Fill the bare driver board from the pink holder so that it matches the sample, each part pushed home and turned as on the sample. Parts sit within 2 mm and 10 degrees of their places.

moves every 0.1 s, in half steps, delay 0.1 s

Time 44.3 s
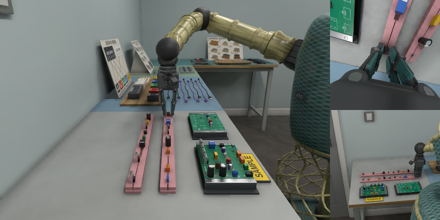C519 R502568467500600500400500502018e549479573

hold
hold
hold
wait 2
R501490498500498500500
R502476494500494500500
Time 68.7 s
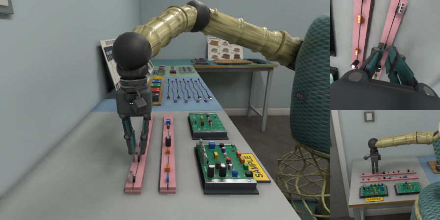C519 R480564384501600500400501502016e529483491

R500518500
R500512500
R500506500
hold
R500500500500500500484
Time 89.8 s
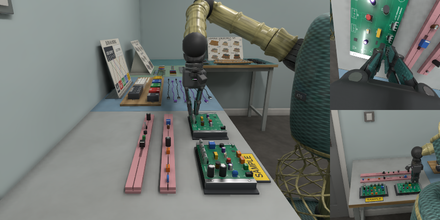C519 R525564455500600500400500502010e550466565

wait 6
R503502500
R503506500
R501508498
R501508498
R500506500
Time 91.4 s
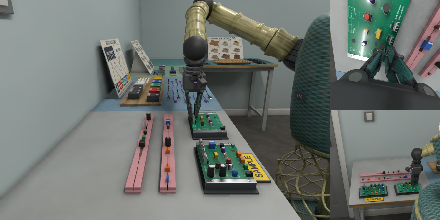C519 R525566454500600500400500502010e549467564

R500500500
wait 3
R501500498500500500510
R501502498500500500504
R502504501
hold
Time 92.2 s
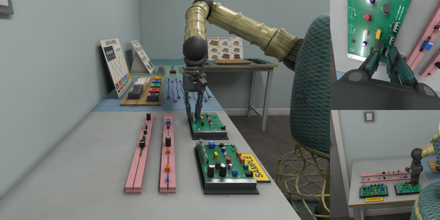C519 R525567454500600500400500502020e549467564

R500500500
hold
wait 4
R501498498
hold
hold
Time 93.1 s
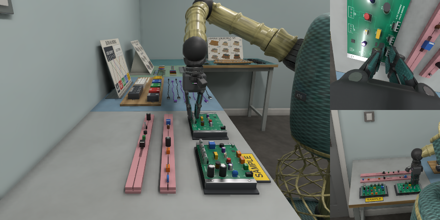C519 R526567454500600500400500502014e549467564

R500500500
hold
R500496500
R500488500
R500478500
R498470499
R484466492
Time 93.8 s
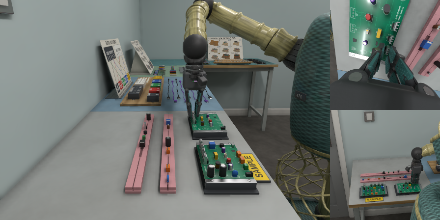C519 R526564455500600500400500502014e551465565

R454472480
R420482467501500498503
R389494455
R373500446
R370504446
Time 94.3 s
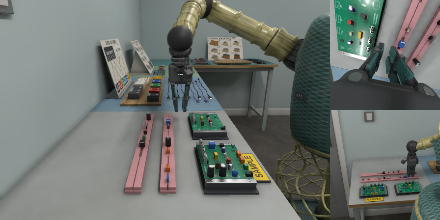C519 R506558446501600500400501502017e543467552

R384506452
R413510464
R444510477
R475510489
R494510498
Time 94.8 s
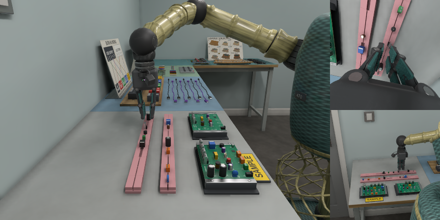C519 R482560436502600500400502502017e536473539

R500508500
R500504500
R500502500
hold
hold
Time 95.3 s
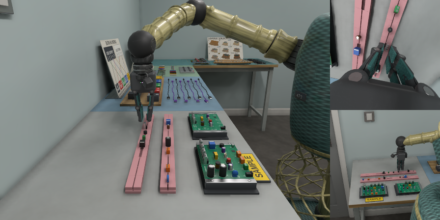C519 R482562436500600500400500502017e535474539

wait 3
R502508501500498500500
R502518501
R500522500
R501522498
R501518498
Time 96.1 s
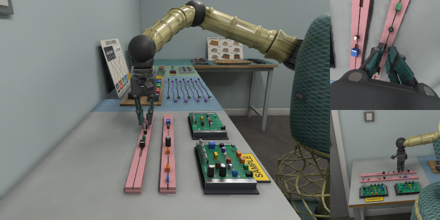C519 R482566436501600500400501501017e535476539

R501512498
R500506500
hold
R500500500500500500483
hold
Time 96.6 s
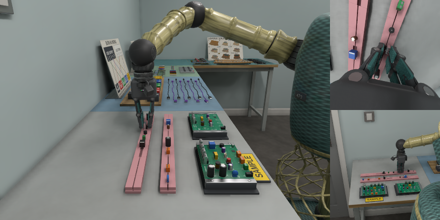C519 R482568436501600500400501501016e534477538

hold
hold
hold
hold
R503488500
R507476504
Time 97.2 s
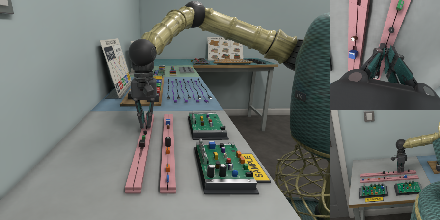C519 R482568436501600500400501501010e534476539

R525462513
R548456527
R573458543
R593470554
R606484560
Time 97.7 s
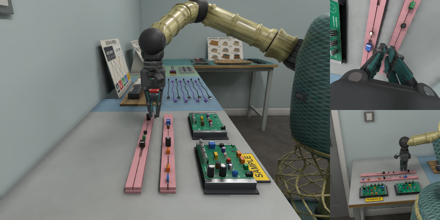C519 R494558444499600500400499501010e543468552

R609494563
R603502560
R593508554501502498500e540500567
R570516540
R546520526
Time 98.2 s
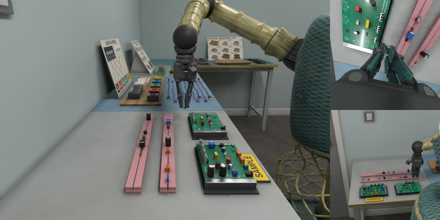C519 R521558460499600500400499502010e554465571

R524520512
R507520504
R500516500
R498510499
R500504500
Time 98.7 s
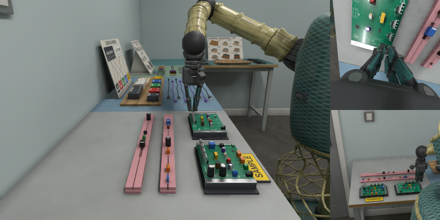C519 R525563462500600500400500502010e554467572

hold
hold
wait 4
R501504498
R503506497
R501508498
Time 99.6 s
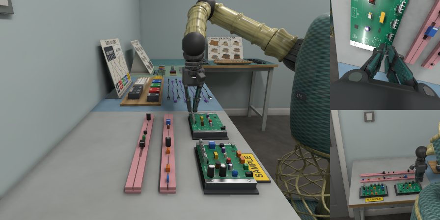C519 R526564462500600500400500502010e554467572

R501508498
R500508500
R500506500
R501508498
R501508498
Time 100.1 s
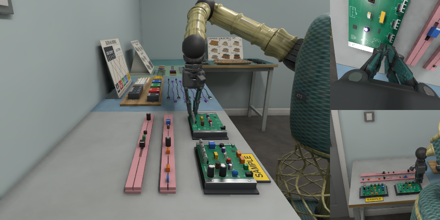C519 R526566462500600500400500502010e553468571

hold
hold
R500500500500500500500
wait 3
R501500498500500500510
R501502498500500500504
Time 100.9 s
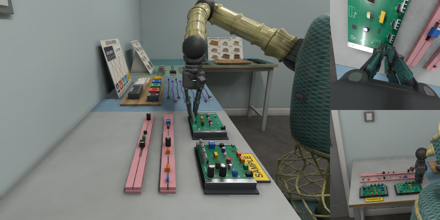C519 R526566462499600500400499502010e553468572

R501504498
R500502500501500498500
hold
hold
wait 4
R501492498
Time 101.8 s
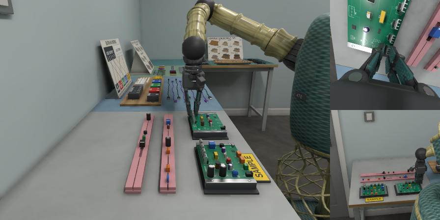C519 R526567462500600500400500502014e553468571

R500482497
R498474499
R494472495
R475476480
R452482460500500500504
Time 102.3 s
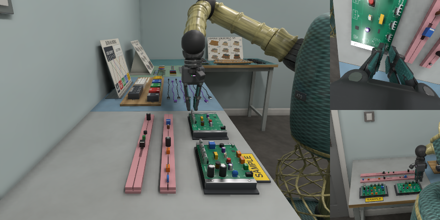C519 R523560460500600500400500502014e553466570

R426490439
R408496423
R397502414
R392502410
R397504414
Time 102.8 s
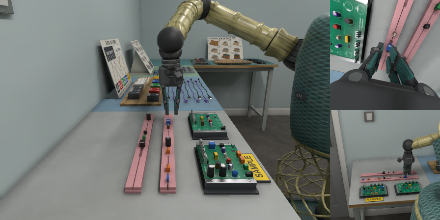C519 R499559440501600501400501502018e540468546

R408508423
R430514444
R455518463
R478518482
R494516495
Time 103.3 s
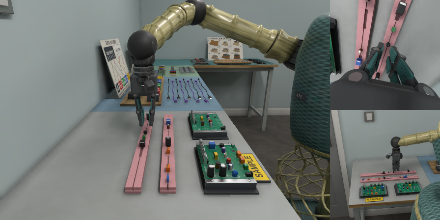C519 R482563426501600500400501502018e533474529

R500514500
R502510501
hold
R500502500
hold
hold
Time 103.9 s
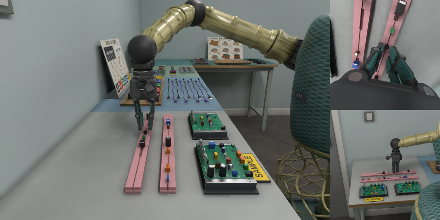C519 R482565426500600500400500502018e533475530

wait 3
R500502500
R500506500
R500510500
R500512500
R501510498
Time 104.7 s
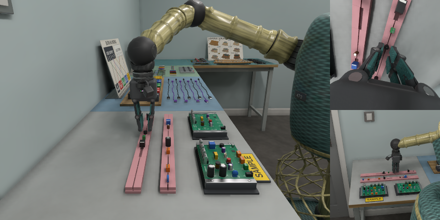C519 R482567426500600500400500502018e532476529

R501506498
hold
R500500500500500500482
hold
hold
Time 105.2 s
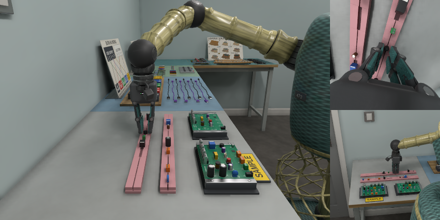C519 R482568426500600500400500502011e532477529

hold
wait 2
R502488501
R506476502
R524462515
R547458528
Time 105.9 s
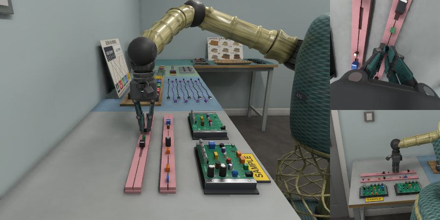C519 R483565426500600500400500502010e534474532

R572460545
R593470557
R610484568
R619494576
R622498576
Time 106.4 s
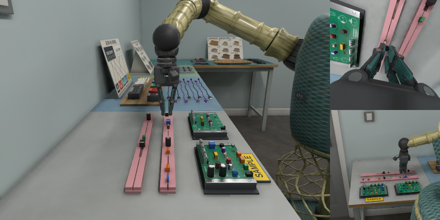C519 R507557441499600500400499502010e545464553

R620500574
R608504567e547498578
R595508558
R569516542
R545518527
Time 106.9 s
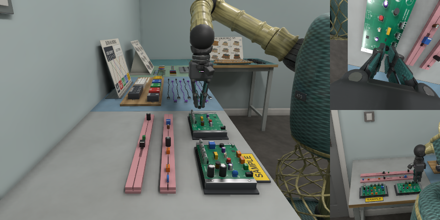C519 R535558459499600500400499502010e557463572

R523520514
R507520504
R501516498
R498510499
R500506500
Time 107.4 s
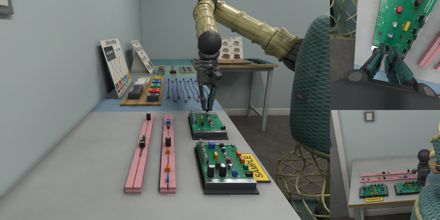C519 R539563462500600500400500502010e557464573

hold
hold
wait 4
R500502500
R501504498
R501506498
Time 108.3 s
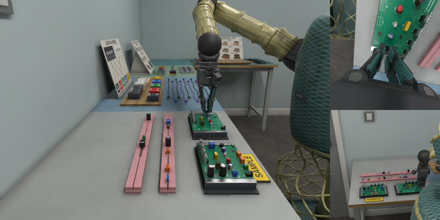C519 R539564462500600500400500502010e557465573

R501506498
R500506500
R500508500
R500508500
R500508500
